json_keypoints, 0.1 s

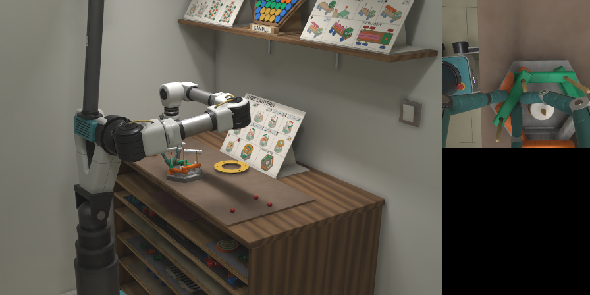R 405 57 71, 0 0 -100, 82 -57 0, 13, tips 0 -19 199, 9 5 198, -8 6 199. Base. Camera -832 -1754 863, 60 73 -32, 77 -64 0
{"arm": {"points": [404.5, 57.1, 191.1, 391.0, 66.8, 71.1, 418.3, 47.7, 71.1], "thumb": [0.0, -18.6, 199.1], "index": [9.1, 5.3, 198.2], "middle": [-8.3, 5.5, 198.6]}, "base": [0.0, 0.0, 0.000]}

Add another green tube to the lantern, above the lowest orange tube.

{"arm": {"points": [404.7, 56.7, 189.6, 392.2, 65.6, 69.6, 417.3, 48.1, 69.6], "thumb": [0.0, -17.6, 198.6], "index": [8.7, 4.3, 198.2], "middle": [-8.2, 4.1, 198.6]}}
